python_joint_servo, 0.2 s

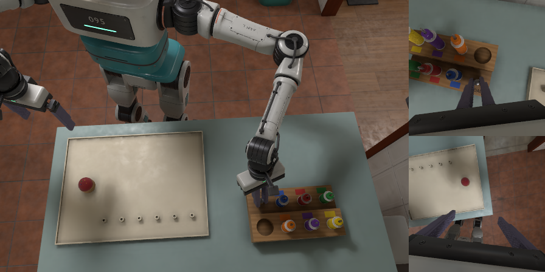R joints 109 22 -84 91 -72 102 -108, 435 -68 243, 0 0 -100, 0 -100 0, 128. L joints 91 84 -98 92 75 -70 -129, 467 579 51, 26 21 -94, 63 -77 1, 17. Torso joints 399. Base. Camera 691 455 1030, -37 -10 -92, -25 97 0
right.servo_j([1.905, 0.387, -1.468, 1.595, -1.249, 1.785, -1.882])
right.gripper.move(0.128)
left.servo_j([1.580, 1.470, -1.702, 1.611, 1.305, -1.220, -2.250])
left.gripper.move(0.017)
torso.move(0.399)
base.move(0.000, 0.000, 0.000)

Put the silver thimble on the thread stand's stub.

left.servo_j([1.578, 1.469, -1.703, 1.611, 1.304, -1.217, -2.250])
left.gripper.move(0.028)
